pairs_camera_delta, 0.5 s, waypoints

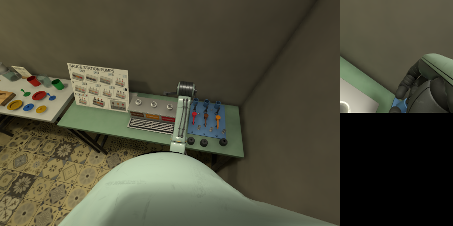R 80 -84 880, 2 54 84, 19 -83 53, 7, tips 22 38 129, 24 75 131, 8 52 89, -13 48 79. Base. Head -8 56. Camera 845, 0 -56 -83

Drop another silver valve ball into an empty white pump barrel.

position x=+94 y=+25 z=+28 rotation rx=+0.3 ry=-8.1 rz=-12.3 grip=+1 thumb thumb_x=+0 thumb_y=+0 thumb_z=+0 index index_x=+0 index_y=+0 index_z=+0 middle middle_x=+0 middle_y=+0 middle_z=-1 ring ring_x=+0 ring_y=+0 ring_z=-1 | base forward=+0 left=+0 turn_left=+0.0
